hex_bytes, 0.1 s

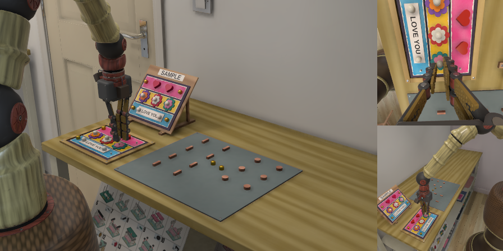R -229 671 1531, 0 100 1, 70 -1 71, 13. Base. Camera 716, -1 39 92, 100 3 0

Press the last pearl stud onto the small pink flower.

800800800800800800FFF800800800
